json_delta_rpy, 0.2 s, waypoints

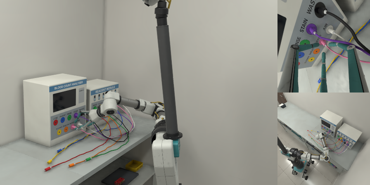R 645 -435 995, 78 -25 -57, -54 18 -82, 39, tips 0 -25 199, 24 14 200, -22 12 199. Base. Camera -2 1280 1660, 15 -96 -23, -98 -17 6

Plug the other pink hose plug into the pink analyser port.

{"arm": {"position": {"x": -10.1, "y": 30.7, "z": 14.8}, "rotation": {"roll": 0.8, "pitch": 1.3, "yaw": 9.5}, "grip": 0.24, "thumb": {"thumb_x": 0.0, "thumb_y": -0.2, "thumb_z": 0.0}, "index": {"index_x": 3.2, "index_y": 2.2, "index_z": 0.0}, "middle": {"middle_x": -0.4, "middle_y": 0.1, "middle_z": -0.1}}}
